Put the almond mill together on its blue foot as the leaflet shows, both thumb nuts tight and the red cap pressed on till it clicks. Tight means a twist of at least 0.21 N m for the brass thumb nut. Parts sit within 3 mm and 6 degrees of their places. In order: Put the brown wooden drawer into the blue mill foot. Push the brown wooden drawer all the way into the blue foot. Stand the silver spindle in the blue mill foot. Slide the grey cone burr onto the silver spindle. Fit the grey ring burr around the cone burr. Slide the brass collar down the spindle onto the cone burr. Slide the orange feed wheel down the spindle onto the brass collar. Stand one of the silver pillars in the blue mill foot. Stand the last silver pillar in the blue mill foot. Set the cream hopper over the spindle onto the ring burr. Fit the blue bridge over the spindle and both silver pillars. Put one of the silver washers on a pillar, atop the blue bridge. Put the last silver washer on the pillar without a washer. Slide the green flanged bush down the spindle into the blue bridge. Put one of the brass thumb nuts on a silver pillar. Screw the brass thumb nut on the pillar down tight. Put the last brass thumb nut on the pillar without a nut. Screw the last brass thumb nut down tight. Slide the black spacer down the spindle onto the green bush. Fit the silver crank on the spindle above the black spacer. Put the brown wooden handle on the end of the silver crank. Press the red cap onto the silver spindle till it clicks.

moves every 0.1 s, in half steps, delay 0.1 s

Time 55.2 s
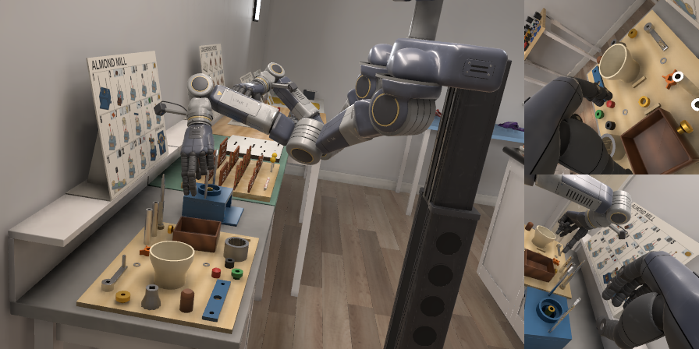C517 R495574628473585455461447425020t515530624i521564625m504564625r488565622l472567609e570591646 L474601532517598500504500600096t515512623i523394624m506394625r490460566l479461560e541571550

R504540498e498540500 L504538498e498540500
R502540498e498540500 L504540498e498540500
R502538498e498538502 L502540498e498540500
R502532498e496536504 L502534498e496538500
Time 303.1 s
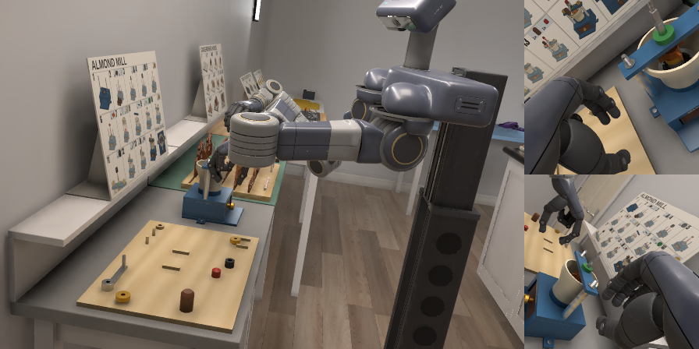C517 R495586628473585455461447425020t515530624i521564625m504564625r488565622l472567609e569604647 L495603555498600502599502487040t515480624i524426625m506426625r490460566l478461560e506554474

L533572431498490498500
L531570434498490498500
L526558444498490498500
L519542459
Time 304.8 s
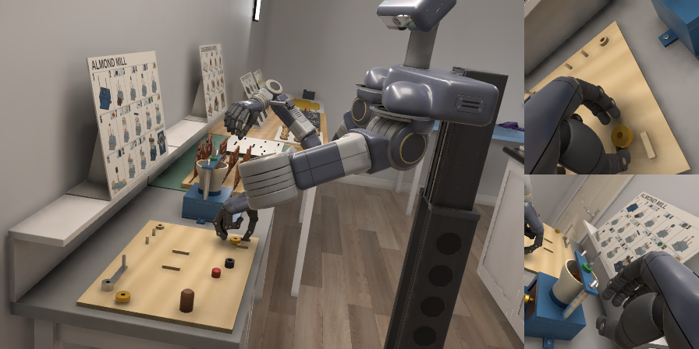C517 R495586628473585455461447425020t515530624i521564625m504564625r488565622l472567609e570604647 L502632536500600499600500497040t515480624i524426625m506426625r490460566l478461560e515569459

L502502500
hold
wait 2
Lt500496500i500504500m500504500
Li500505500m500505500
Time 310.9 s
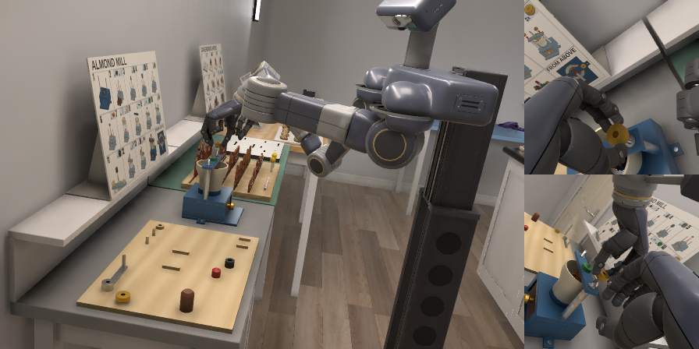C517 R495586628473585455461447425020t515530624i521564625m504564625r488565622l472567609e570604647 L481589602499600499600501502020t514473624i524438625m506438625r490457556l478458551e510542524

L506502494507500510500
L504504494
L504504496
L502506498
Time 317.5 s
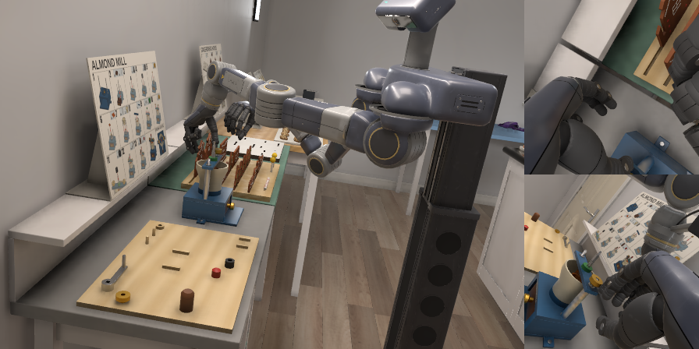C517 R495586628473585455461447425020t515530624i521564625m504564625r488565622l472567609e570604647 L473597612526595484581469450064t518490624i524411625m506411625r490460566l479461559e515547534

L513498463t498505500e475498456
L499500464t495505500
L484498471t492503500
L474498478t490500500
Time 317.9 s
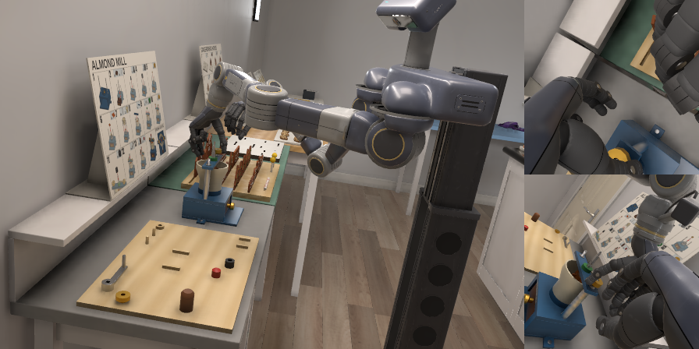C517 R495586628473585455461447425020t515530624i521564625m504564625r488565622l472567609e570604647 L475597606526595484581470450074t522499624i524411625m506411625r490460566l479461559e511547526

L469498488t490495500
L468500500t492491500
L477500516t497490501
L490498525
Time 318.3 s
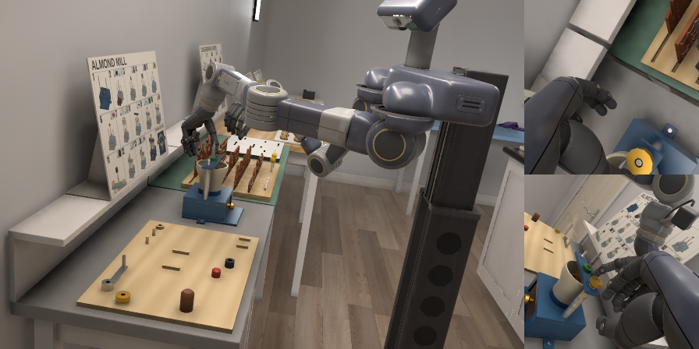C517 R495586627473585455461447425020t515530624i521564625m504564625r488565622l472567609e570604647 L469598605526595484581469451072t511497624i524411625m506411625r490460566l479461559e513547531

L504496528t503498501
L516496525t504501500
L527498518t507503500
L537500509t509505500
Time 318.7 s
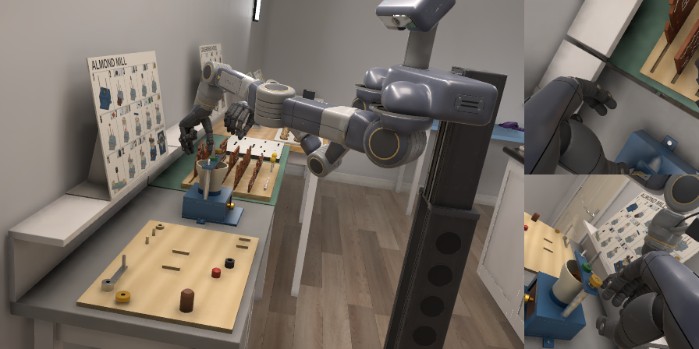C517 R495586628473585455461447425020t515530624i521564625m504564625r488565622l472567609e570604647 L469597611526595484581469450064t509490624i524411625m506411625r490460566l479461559e518546538

L537500491t508508500
L532500474t506512500
L515500461t501511499
L499500462t498507499e481496465
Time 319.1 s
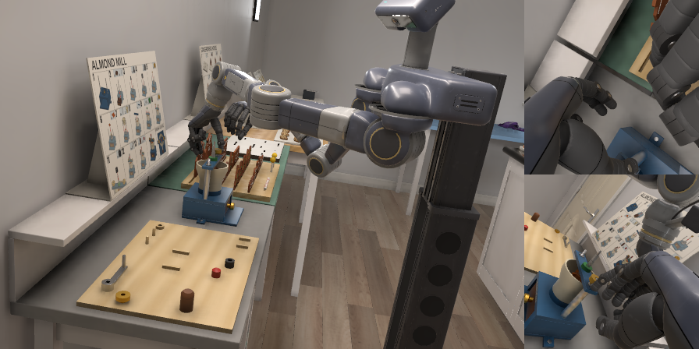C517 R495586628473585455461447425020t515530624i521564625m504564625r488565622l472567609e570604647 L476597609526595484581470450070t520496625i524411625m506411625r490460566l479461559e512547529

L486500469t496503499
L476500480t495500500
L473500492t494497500
L470500502t494494501
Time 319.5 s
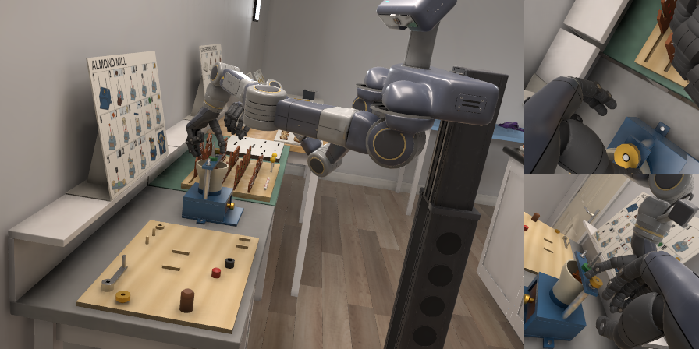C517 R495586627473585455461447425020t515530624i521564625m504564625r488565622l472567609e570604647 L473597604526595484581469450079t519505623i524411625m506411625r490460566l479461559e511547527

L475500514t497491501
L486498525t501490501
L502498530t504490501
L516498529t505494500
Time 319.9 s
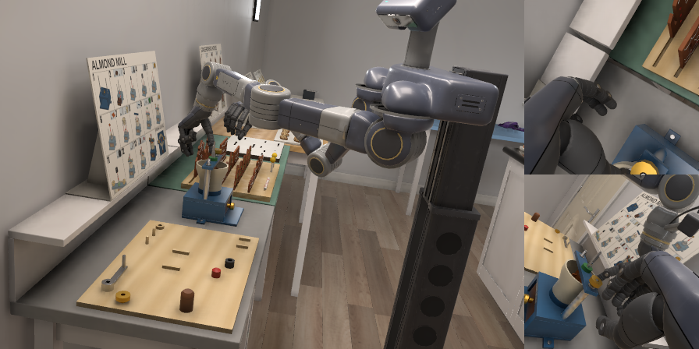C517 R495586627473585455461447425020t515530624i521564625m504564625r488565622l472567609e570604647 L468598607526595484581469450072t510498624i524411625m506411625r490460566l479461559e515546534

L530498522t509496501
L539498509t510500501
L533500488t506504500
L528500474t504508500
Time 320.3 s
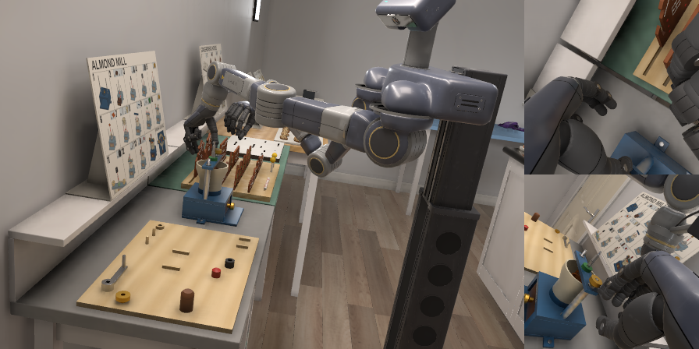C517 R495586628473585455461447425020t515530624i521564625m504564625r488565622l472567609e570604647 L473597612526595484581470450061t516487624i524411625m506411625r490460566l479461559e515547534

L515500463t501509500
L499500462t497509500
L486500467t494506500
L474500476t492503500
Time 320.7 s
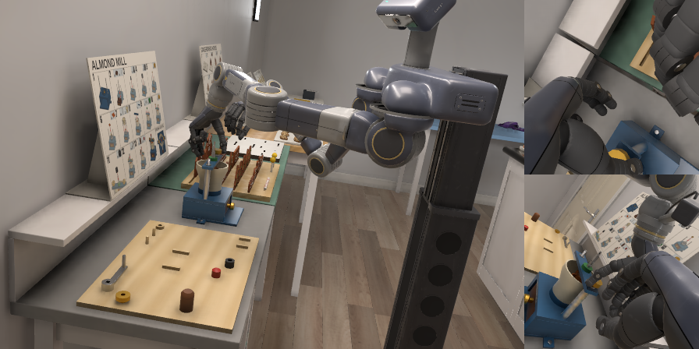C517 R496586628473585455461447425020t515530624i521564625m504564625r488565622l472567609e570604647 L475598606526595484581470450073t523498624i524411625m506411625r490460566l479461559e511548527

L469500488t491498500
L470500500t491493500
L475500514t494489500
L486500525t499489500
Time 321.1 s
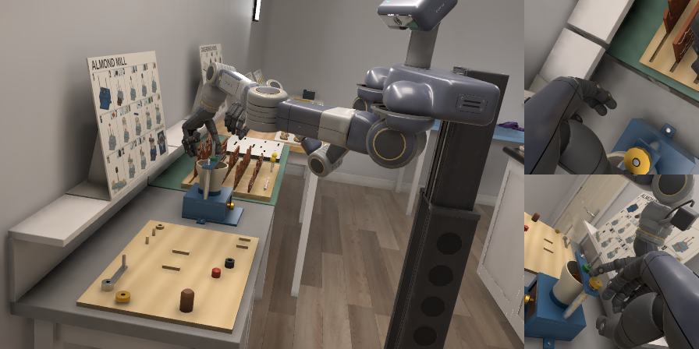C517 R495586627473585455461447425020t515530624i521564625m504564625r488565622l472567609e570604647 L469598605526595484581469451076t511502624i524411625m506411625r490460566l479461559e513547531

L502498530t502492501
L516496527t504496501
L527496518t507498501
L537498509t509502501
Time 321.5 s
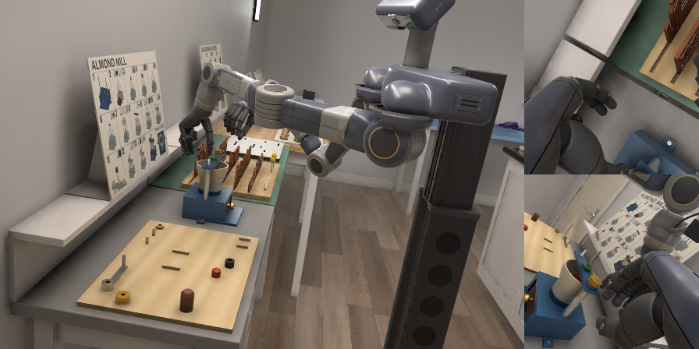C517 R495586628473585455461447425020t515530624i521564625m504564625r488565622l472567609e570604647 L469598611526595483581469450064t508489624i524411625m506411625r490460566l479461559e517547538

L535500491t508506501e480500467
L530500474t506510500e472498450
L521500456t502512500
L512500451t497511499
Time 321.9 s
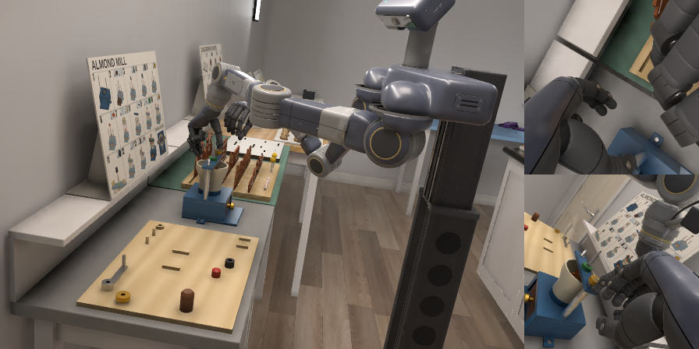C517 R495586628473585455461447425020t515530624i521564625m504564625r488565622l472567609e570604647 L476598609526595484581470450065t521491625i524411625m506411625r490460566l479461559e512547528

L506500466t495507499
L503500486t495502500
Lt497498500
L502498500t498497500
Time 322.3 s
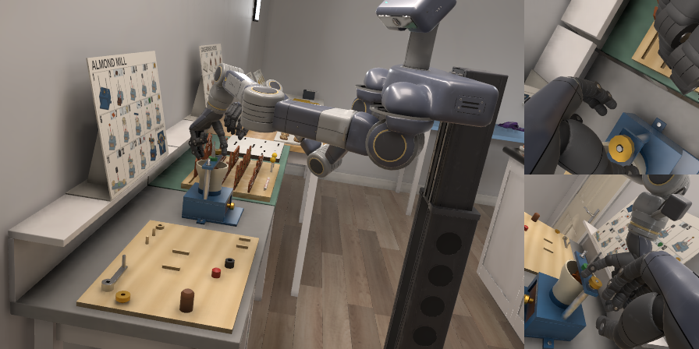C517 R495586627473585455461447425020t515530624i521564625m504564625r488565622l472567609e570604647 L476598604526595484581470450074t516499624i524411625m506411625r490460566l479461559e510547524

Lt499497500
hold
L500498494t500499500
L486498495
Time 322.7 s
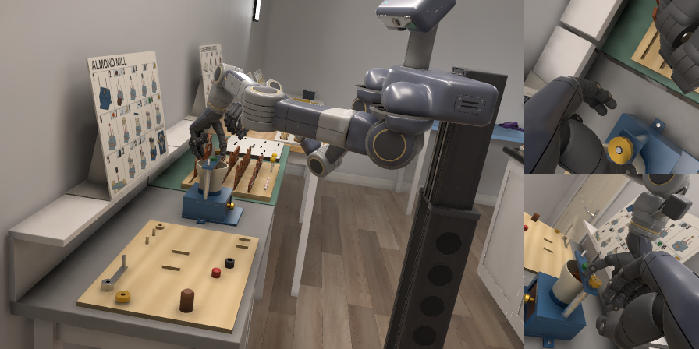C517 R495586628473585455461447425020t515530624i521564625m504564625r488565622l472567609e570604647 L477598604526595484581469450071t515496624i524411625m506411625r490460566l479461559e510547524

L472498496
L470498500
L472498506502500500500
L479498518t502494501
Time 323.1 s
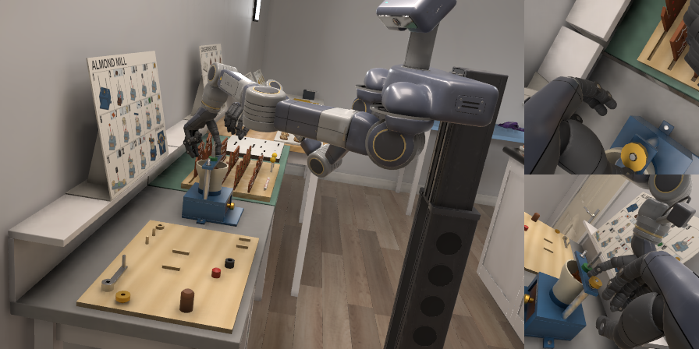C517 R495586627473585455461447425020t515530624i521564625m504564625r488565622l472567609e570604647 L471598604526595484581469450074t513500624i524411625m506411625r490460566l479461559e511547528

L488500525
L504498530t504495501
L518498529t505498501
L530496522t508500501
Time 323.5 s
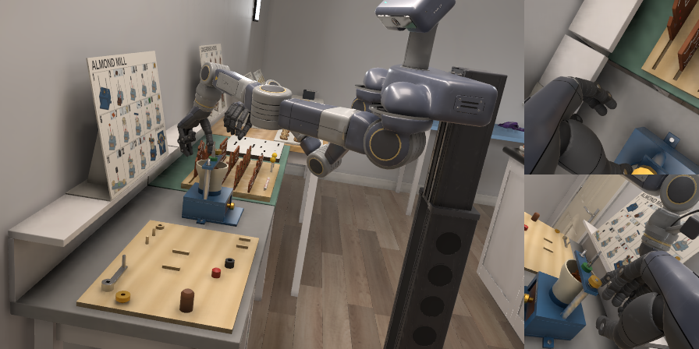C517 R495586628473585455461447425020t515530624i521564625m504564625r488565622l472567609e570604647 L468598609527595484581469450067t509492624i524411625m506411625r490460566l479461559e517547536

L539498511500500500500t509503500
L537500491t507507500
L532502476t504511499
L515500465t500510499e477500456
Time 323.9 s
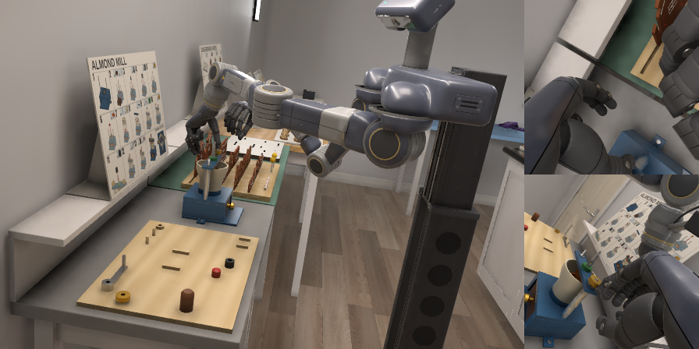C517 R495586628473585455461447425020t515530624i521564625m504564625r488565622l472567609e570604647 L475598611526595484581469450064t521490625i524411625m506411625r490460566l479461559e513548531

L499500464t497508499e483498463
L486498469t495504500e490498477
L478500480t493500500
L473500492t493497500
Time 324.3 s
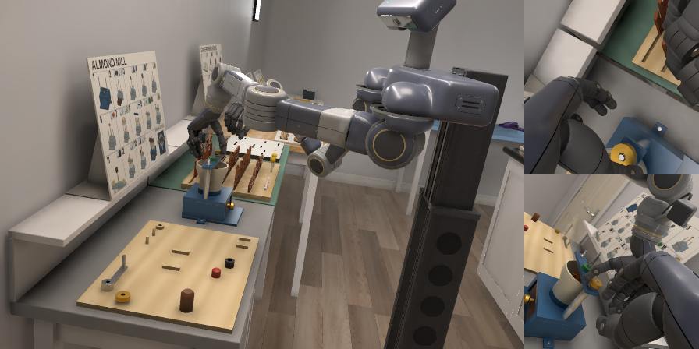C517 R495586627473585455461447425020t515530624i521564625m504564625r488565622l472567609e570604647 L474598604526595484581469450077t520503624i524411625m506411625r490460566l479461559e510547526

L474500504t494494500
L479498516t497492500
L488498525t500493501
L502498528t503494501
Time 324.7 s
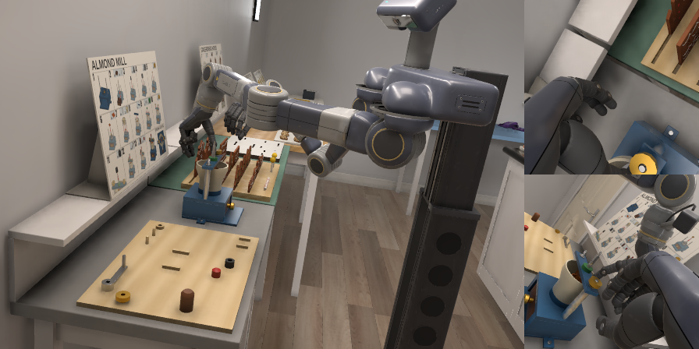C517 R495586627473585455461447425020t515530624i521564625m504564625r488565622l472567609e570604647 L468598606527595484581469450072t511498624i524411625m506411625r490460566l479461559e514547533

L516498527
L530496522t507498501
L541500513t510501501
L542502495t512506501
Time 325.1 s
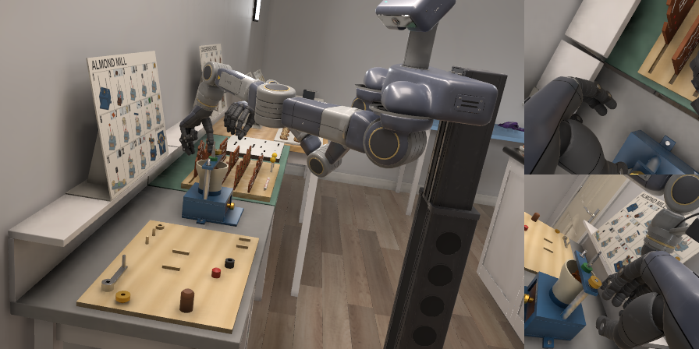C517 R495586628473585455461447425020t515530624i521564625m504564625r488565622l472567609e570604647 L470597611527595484581469450061t509486624i524411625m506411625r490460566l479461559e516547536

L534502475t509511500
L519502463t504516500
L501500460t498513499
L486500467t495508499
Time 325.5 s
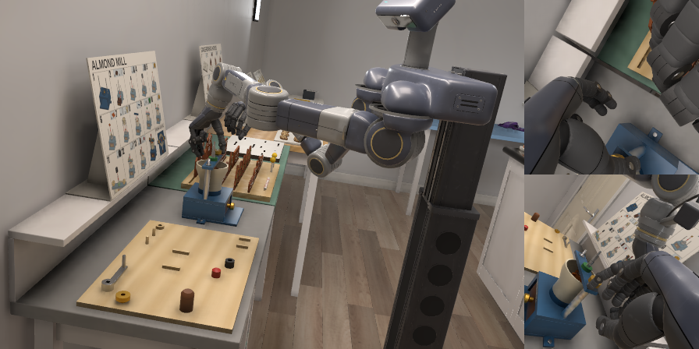C517 R496586628473585455461447425020t515530624i521564625m504564625r488565622l472567609e570604647 L476598607526595484581469450071t523496625i524411625m506411625r490460566l479461559e511548527

L476500478t494503499
L473500492t493499500
L474500506t494496500
L481500515t496493500
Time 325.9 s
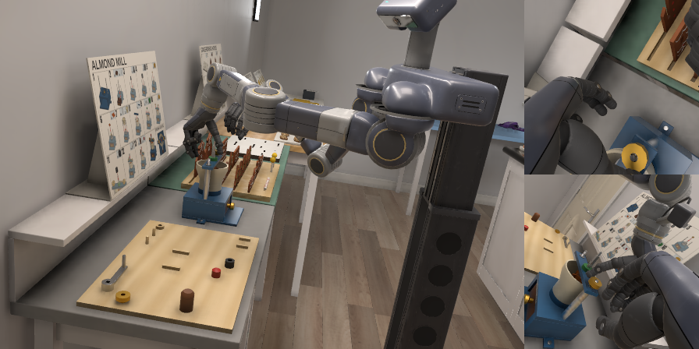C517 R495586627473585455461447425020t515530624i521564625m504564625r488565622l472567609e570604647 L472598604527595484581469450079t517504624i524411625m506411625r490460566l479461559e511548526

L490498525t500492500
L502498530t503493501
L516498529t505495501
L530498522t508497501
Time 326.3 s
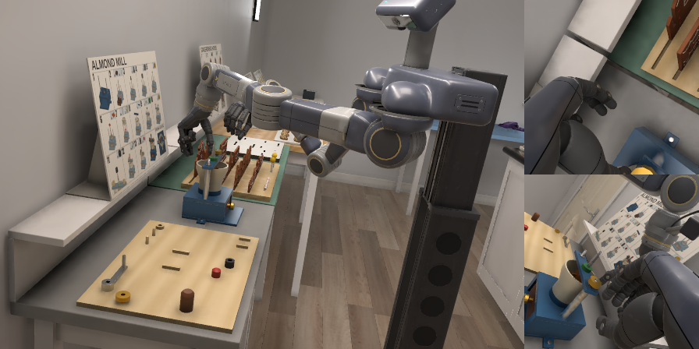C517 R495586628473585455461447425020t515530624i521564625m504564625r488565622l472567609e570604647 L468598609527595484581469450070t506496623i524411625m506411625r490460566l479461559e517547537

L541500513t512499501
L544502497t514505501e479500465
L537502479t510511501
L521500464t505515500
